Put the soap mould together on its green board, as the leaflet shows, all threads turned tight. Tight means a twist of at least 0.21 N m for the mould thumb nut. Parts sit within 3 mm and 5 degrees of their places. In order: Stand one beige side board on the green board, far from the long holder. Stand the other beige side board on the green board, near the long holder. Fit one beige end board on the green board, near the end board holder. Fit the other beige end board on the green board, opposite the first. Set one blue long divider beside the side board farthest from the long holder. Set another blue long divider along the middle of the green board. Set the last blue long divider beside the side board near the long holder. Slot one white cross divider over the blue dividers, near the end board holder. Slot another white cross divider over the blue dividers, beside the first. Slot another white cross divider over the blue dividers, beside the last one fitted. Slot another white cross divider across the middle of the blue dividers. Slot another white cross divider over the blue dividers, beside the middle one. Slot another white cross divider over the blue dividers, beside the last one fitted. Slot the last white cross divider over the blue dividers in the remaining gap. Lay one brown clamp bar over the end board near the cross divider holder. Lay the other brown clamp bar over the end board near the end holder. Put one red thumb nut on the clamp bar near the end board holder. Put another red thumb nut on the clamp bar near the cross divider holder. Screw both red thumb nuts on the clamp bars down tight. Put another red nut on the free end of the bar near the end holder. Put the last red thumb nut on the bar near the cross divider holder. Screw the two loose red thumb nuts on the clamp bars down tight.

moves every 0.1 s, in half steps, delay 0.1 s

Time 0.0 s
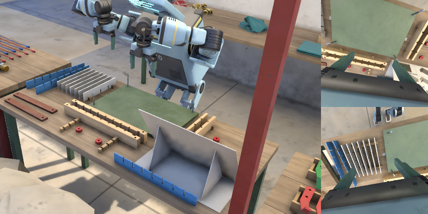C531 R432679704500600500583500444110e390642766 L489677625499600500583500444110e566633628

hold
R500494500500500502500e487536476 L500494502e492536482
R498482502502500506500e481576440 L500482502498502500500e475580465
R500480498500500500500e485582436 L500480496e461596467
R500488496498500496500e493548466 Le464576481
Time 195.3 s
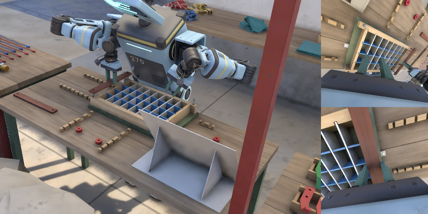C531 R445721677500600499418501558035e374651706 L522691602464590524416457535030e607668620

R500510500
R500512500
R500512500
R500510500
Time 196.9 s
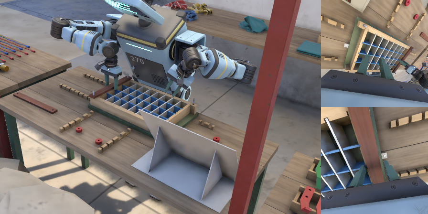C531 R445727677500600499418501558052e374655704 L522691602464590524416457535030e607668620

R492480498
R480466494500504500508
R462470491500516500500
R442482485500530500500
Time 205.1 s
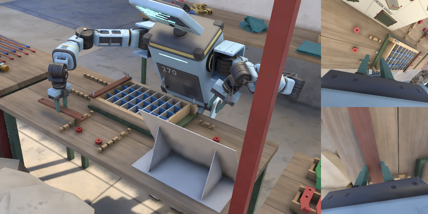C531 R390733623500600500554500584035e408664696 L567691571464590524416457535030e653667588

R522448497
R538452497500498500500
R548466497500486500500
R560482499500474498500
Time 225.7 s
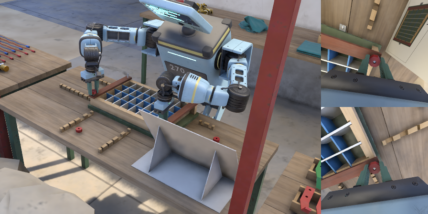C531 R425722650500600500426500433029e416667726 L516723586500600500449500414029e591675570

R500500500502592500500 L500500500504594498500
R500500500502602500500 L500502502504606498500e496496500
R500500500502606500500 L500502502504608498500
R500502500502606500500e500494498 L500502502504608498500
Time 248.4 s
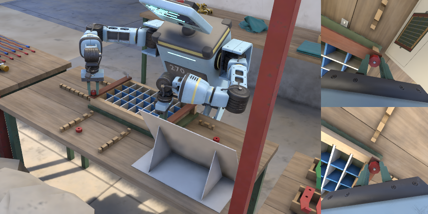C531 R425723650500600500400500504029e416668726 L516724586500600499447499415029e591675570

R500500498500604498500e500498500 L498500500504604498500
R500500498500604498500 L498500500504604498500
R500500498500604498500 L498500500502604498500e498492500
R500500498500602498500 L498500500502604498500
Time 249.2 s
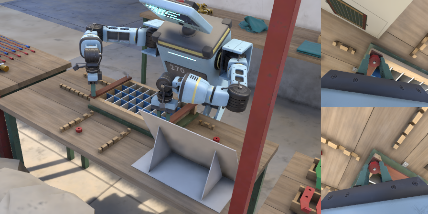C531 R425723650499600500494500600029e416667726 L516724586499600500410499544029e592674570

R498500500500604500500 L500500500502604498500
R498500500500602500500 L500500500502604498500e496492500
R498500500500596500500 L500500500502596498500
R498500500500560500500e500494500 L500500500500560498500
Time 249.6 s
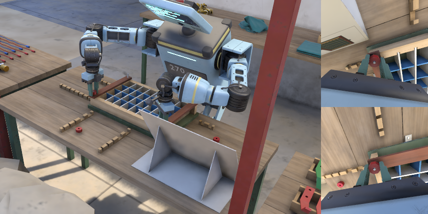C531 R425723650499600501566500575029e416667726 L516724586499600500469500595029e592674570

hold
R500500500500504500500
L500500500500500498500
hold
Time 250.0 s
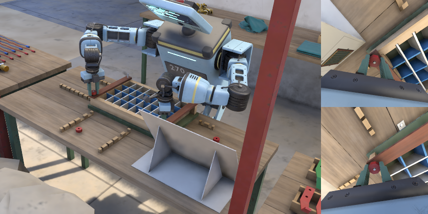C531 R425723650499600501584500554029e416667726 L516724586499600500495500600029e592674570

R500500500500498500510 L500500500500500498510
hold
hold
hold
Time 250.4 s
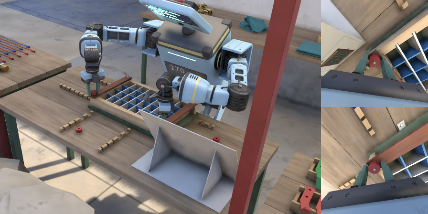C531 R425723650499600501584500555039e416667726 L516724586500600500495500600039e591673570

R500500500500494500500 L500500500500492500500
R500500500500456500500 L500500500500456500500
R500500500500418500500 L500500500500418500500
R500500500500400500500 L500500500500400500500
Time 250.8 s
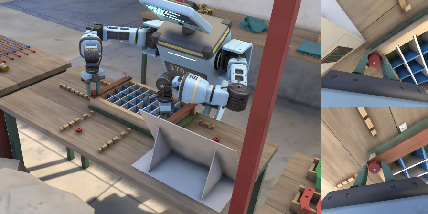C531 R425723650499600500575500566039e416667726 L516724586500600500480500598039e591674570

R500500500500398500500e500496502 L500500500498398500500e498498500
R500500500500398500500 L500500500498398500500
R500500500500396500500 L500500500500398500500
R500500500500396500500 L500500500500396500500
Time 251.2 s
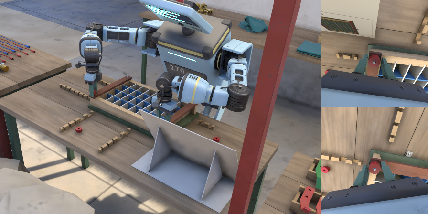C531 R425723650499600500508500600039e416667726 L516724586500600500418500557039e591674570

R500500500500398500500 L500500498500396500500e500496500
R500500500500398500500 L500500500498398500500
R500500500500396498500e500496502 L500500500498398500500
R498500500500396498500 L500502500500398500500
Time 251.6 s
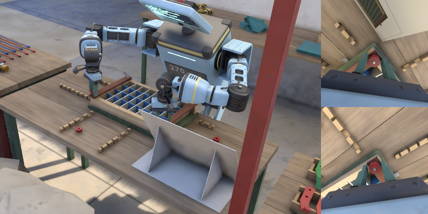C531 R425723650500600500428500570039e416667726 L516724586500600500404500473039e591675570

R500500500498398500500 L500500500500396500500
R502500500498398500500 L500500500500396498500
R500500500500396500500e500496498 L500500500500398500500e498500500
R498500500500396500500 L500500500498398500500
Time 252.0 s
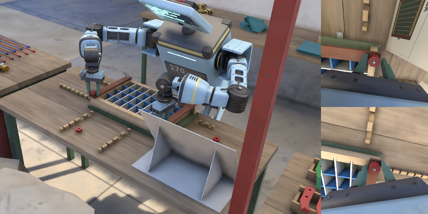C531 R425723650500600500400500508039e416668726 L516724586500600500443501418039e591676570

R500500500500398500500 L500498500498396500500
R500500500500398500500 L500500500500396500500
R500500500500398500500e500498498 L500500500500398500500e500502500
R500500500500396500500 L500500500500398500500
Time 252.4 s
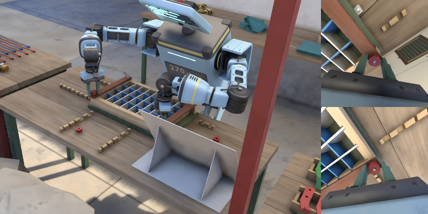C531 R425723650500600500424500435039e416668726 L516724586500600500518500402039e591677570

R502500500500404500500 L500500500498398500500
R500500500500440500500 L500502500498396500500
L500500500500396500500e500500500
L500500500500398500500
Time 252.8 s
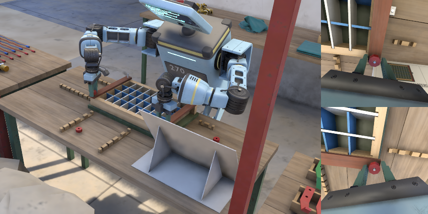C531 R425723650500600501478501402039e416668726 L516724586500600500582500443039e591678570

L500500500498404500500
L500500500500440500500
L500498500500480500500
L500500500
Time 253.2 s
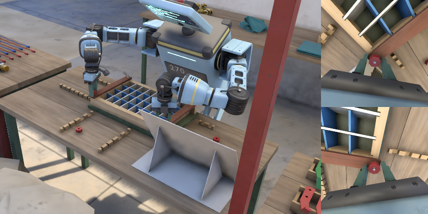C531 R425723650500600501479501402039e416668726 L516724586500600500600500504039e591678571

R500500500500500500461 L500500500500502500461
hold
L500500500500500500500
hold
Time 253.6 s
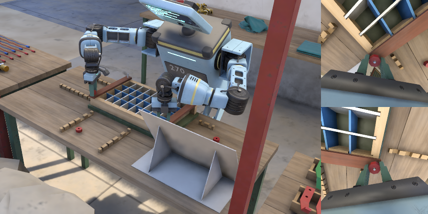C531 R425723650500600501479501402029e416668726 L516724586500600500600500505029e591678571

R500500498500506500500 L498500500500508500500
R500500498500540500500 L498500500500546500500
R500500498500578500500e500494502 L498502500500584500500e500492500
R500500498500594500500 L498502500502604500500
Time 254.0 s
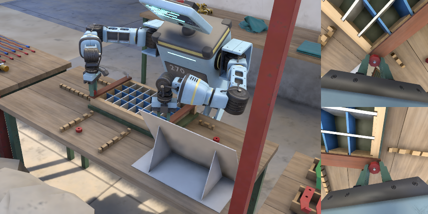C531 R425723650500600501459501409029e416668726 L516724586500600500598500482029e591677571

R500500498500596500500 L498502500502608500500
R500500498500598500500 L498502500502608500500
R500500498500598500500e500496500 L498500500502608500500e502490498
R500500498500596500500 L500500500504608500500
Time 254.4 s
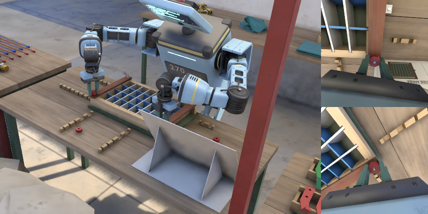C531 R425723650500600500408501460029e416667726 L516724586500600499555500416029e591676570

R500500498500596500500 L500500500504608498500
R500500498500598500500 L500500500502606498500
R500500498500596500500 L500500500502606500500e500494500
R500500498500596500500 L500500500504608500500
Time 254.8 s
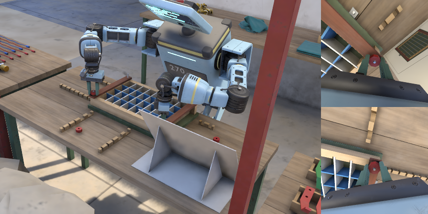C531 R425723650500600500405500532029e416668726 L516724586500600499477499403029e591676570

R500500498500598500500e500496500 L500502500504606498500
R500500498502598500500 L500502498502606498500
R500500498502596500500 L500500498502608498500e498494500
R500500498500596500500 L500500498502608498500
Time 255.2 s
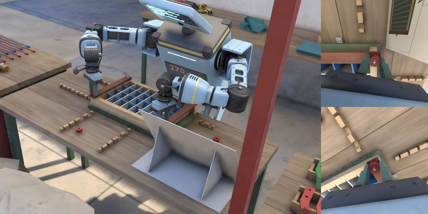C531 R425724650500600500451500587029e416667726 L516724586499600499413499450029e591675570

R500500498500590500500 L500500498502606498500
R500500498502556500500 L498500498502606498500e496494500
R500500498502520500500 L498500498502600498500
L498500498502562498500
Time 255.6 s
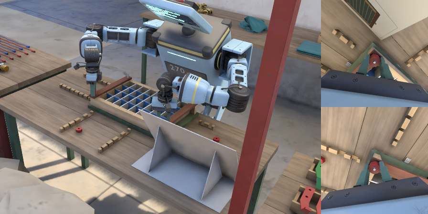C531 R425724650499600500500500600029e416668726 L516724586499600500402499519029e592675570

hold
L498500498500504498500
hold
hold
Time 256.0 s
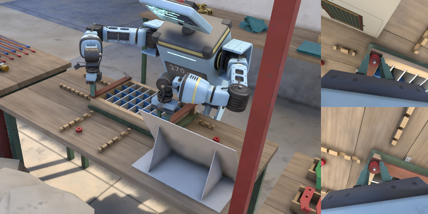C531 R425724650499600500502500600029e416668726 L516724586499600500411499546029e592675570

R500500500500526500500e500494500 L498500498500526498500
R500500500500552500500 L498500498500552498500
R500500498502558500500 L498500498500558498500e498494500
R500500498502554500500 L498500498500554498500
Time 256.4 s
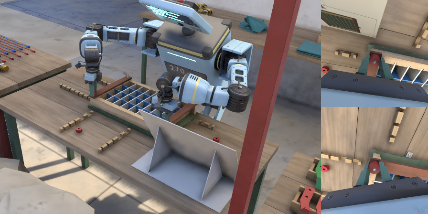C531 R425724650499600500522501598029e416667726 L516724586499600500422500562029e592675570

R500500498500546500500 L498500498500546498500
R500500500500538500500 L498500498500536498500
R500500500500522500500 L498500498500522498500
hold
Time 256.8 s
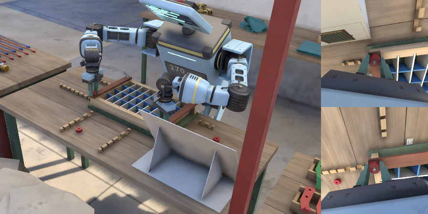C531 R425724650499600500555501583029e416667726 L516724586500600500449500586029e591674570

R500500500500504498500
hold
hold
L500500500500500500500
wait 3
R498500500500502500519 L500500500500500500519
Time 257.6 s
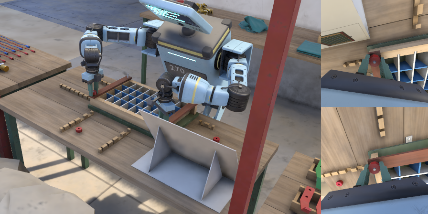C531 R425724650499600500556500583029e416667726 L516724586500600500450500587029e591674570

hold
hold
hold
R502498498
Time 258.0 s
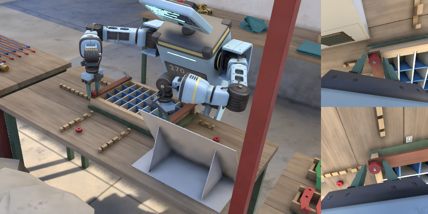C531 R424724650499600500557500582048e416667726 L516724586500600500450500587048e591674570

R500484494 L504484500
R500464488500498500506 L508466500500500500506
R497456472500492500500 L518466500500486500500
R493462452500484500500 L532478501500468500500
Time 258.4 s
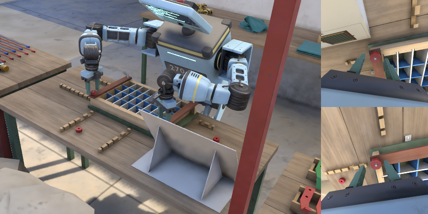C531 R424717646500600500555501584054e416665723 L518718586500600500446500584054e593672570

R488476430500464500500 L546488499500450500500
R486488412500446500500 L556496499500440500500
R486496396500438502500 L562500501500436500500
R483498386500438502500 L566500500500434498500e566494500
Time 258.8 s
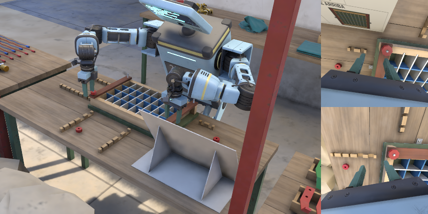C531 R422714631500600500528500596054e417664710 L528717586500600500420500560054e601672569

R481500384500440500500 L566500498500436498500
R481502388498442500500 L562500501500438500500
R486508408498444502500 L562500501500438500500
R488512432498448502500 L564500501500436500500
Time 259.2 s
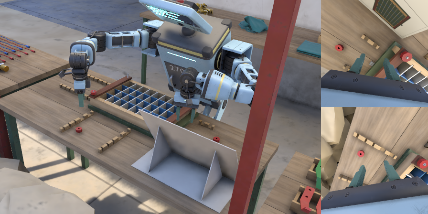C531 R418714607501600500482500598054e426664685 L542717586500600500401500515054e616671570

R489524448498462502500 L566500500500434500500
R491538456 L566500500500434500500
R493552466 L566500500500434500500e571490526
R495560478 L566500500500434500500
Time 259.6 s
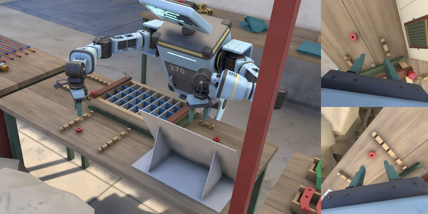C531 R416720596500600500461500592054e435667671 L557717586499600500406499465054e631671574

R498554488 L566500500500434500500
R500544496 L566500500502434498500
R498524500500500500500 L558500501502438498500
L548504501500442500500
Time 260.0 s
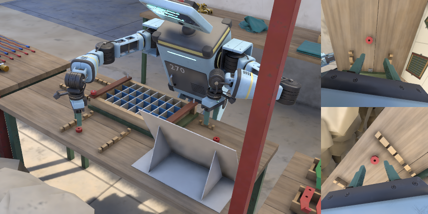C531 R416731594500600500461500592054e440672667 L571717586500600500435500424054e647670582

L538512499500456500500
L532526499500474500500
L522542499500488500500
L510554500500496500500
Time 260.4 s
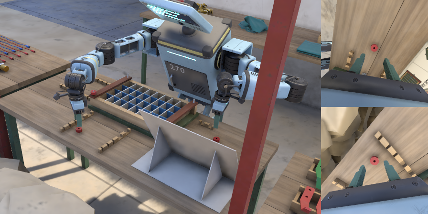C531 R416732594500600500461500592054e440673667 L580721586499600500459500409054e656670589

L502552500
L498540500
L498524500
hold
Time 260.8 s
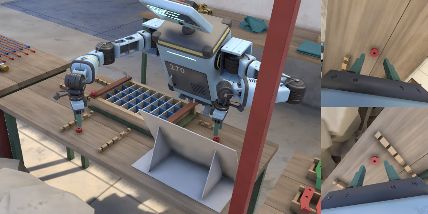C531 R416732594500600500461500592054e440673667 L580731586499600500460500409054e658673590

hold
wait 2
R502516500 L502516502
R502534500 L502534502
R500544500 L502544500
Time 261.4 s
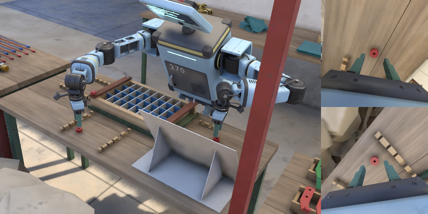C531 R416734594500600500461500592054e440674666 L580734587499600500459500409054e658674590

R500544500 L500544500
R500538500 L500538500
R500528500 L500528500
R500516500 L500514500
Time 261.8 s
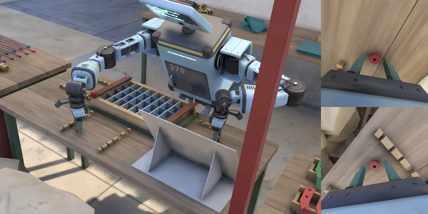C531 R416742594500600500461500592054e441678666 L580742586499600500459500409054e657676590

L500504500
hold
R500498500500500500460 L500500502500500500460
R500498500500500500460 L500500500500500500460
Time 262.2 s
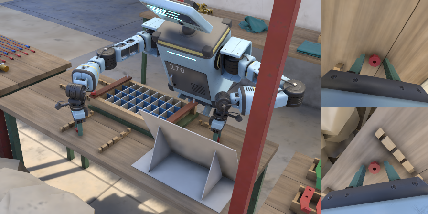C531 R416744594500600500461500592054e441679666 L580744586499600500459500409054e657676589

R500500500500500500460 L500500500500500500460
R500500500500500500466 L500500500500500500469
hold
hold
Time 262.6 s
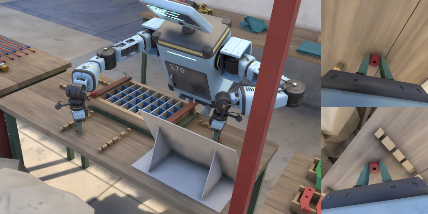C531 R416744594500600500461500592029e441679666 L580744587499600500459500409029e657676589

R500498500 L500498500
R500486500 L500486500
R500472500 L500472500
R498460500 L500460500
R500456500 L500456500
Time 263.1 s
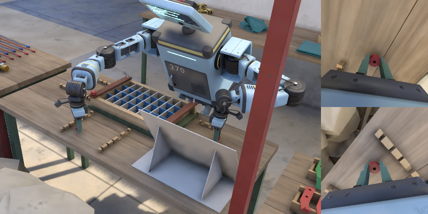C531 R416740594500600500461500592029e441677666 L580740587499600500459500409029e657675590

R500462500 L500464500
R500476500 L500476500
R500488500 L500488500
hold
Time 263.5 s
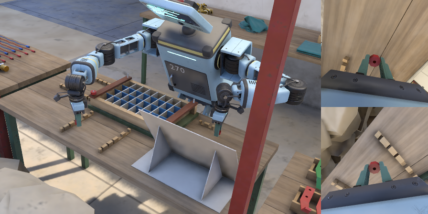C531 R416733594500600500461500592029e440673667 L580733587499600500459500409029e658673590

hold
B499501500
B492505500
B480511500
B467519500
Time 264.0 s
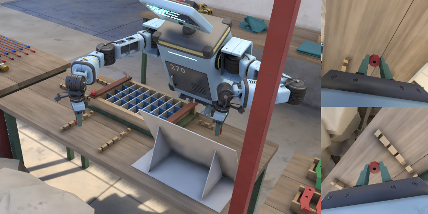C531 R419734595500600501461500592029e444673668 L584733588500600500459500409029e662674592

B458524500
B455525500
B459523500
B470517500
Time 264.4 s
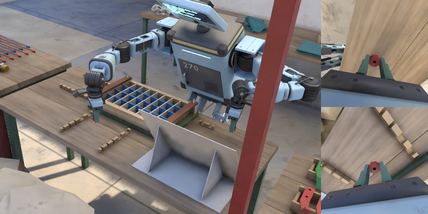C531 R438732604500600500461500592029e458673676 L602733597499600500460499409029e677673599

B484509500
hold
hold
L496500498
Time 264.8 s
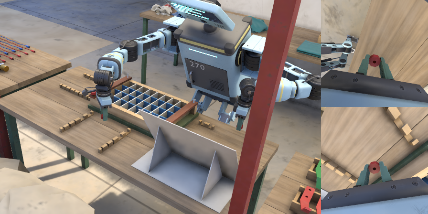C531 R444733607500600500461500592029e468673680 L608733600499600500460499409029e686673604

hold
hold
hold
hold
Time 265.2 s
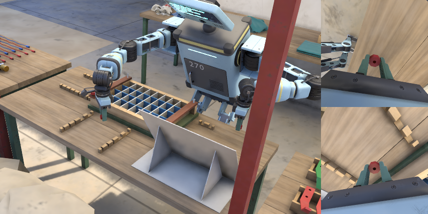C531 R444733607500600500461500592029e467673680 L608733600499600500460500409029e685673603

R502482508 L492484502
R504466520 L484468506500498500500
R507462536 L468466513500486500500
R509468548500498498500 L450472519500474500500
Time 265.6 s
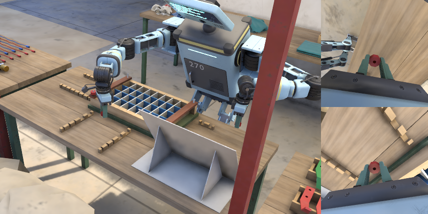C531 R444728610499600500461500592029e464671683 L605728601499600500462499408029e684673602

R509478546500484498500 L427476530500462498500
R509488540502466498500 L409476542500456500500
R507492536502450500500 L405476556500452500500e377504445
R507490536500438500500 L409476564500450500500e373496455
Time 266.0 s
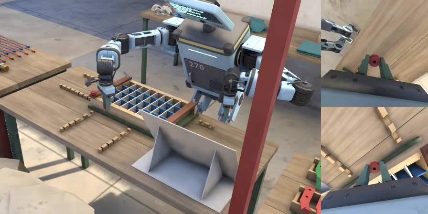C531 R446724619500600500445500584029e456669694 L588723609499600500490500400029e667676591

R509490546500434500500 L418476572500448500500e371494467
R513492558500434500500 L422476580500444500500
R516492568500434498500 L428476584500444500500
R516490576500432498500 L434478582500448502500
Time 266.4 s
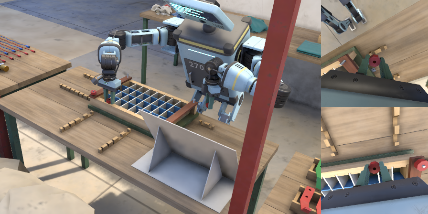C531 R449722630499600500412499547029e450668705 L570717625500600500530500405029e637674583

R518490580500432500500 L449484565500452502500
R518490580502434500500 L465490549502460500500
R518492578502434500500 L475494537502472500500
R518492578500432498500e490494576 L479498530500484502500
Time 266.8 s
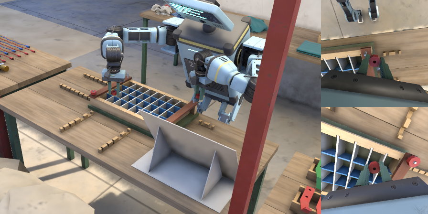C531 R452719648499600500400499497029e445668722 L560714639500600501559501419029e615672584

R518490580500434498500e494494576 L483506524
R518490580502434500500e498498574 L486510518
R518490578502432500500e502496572 L492508510
R516492578502432500500
